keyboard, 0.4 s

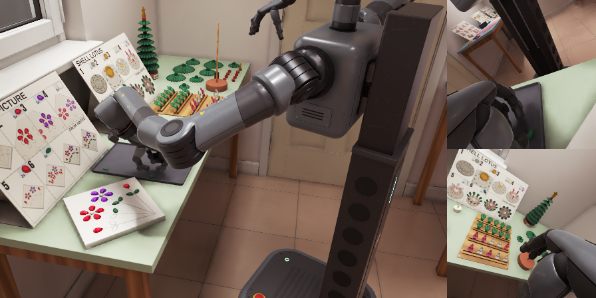R 170 359 1471, 0 100 -1, -83 0 55, 96, tips 17 -13 122, 29 106 123, 6 107 125, -18 107 121. L -198 671 1009, 2 100 -6, -97 1 -23, 8, tips 17 -29 108, 25 -64 109, 6 -44 75, -13 -41 66. Camera 1455, 1 50 86, 100 -3 0

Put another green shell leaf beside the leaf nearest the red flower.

L> a1 f10 s1
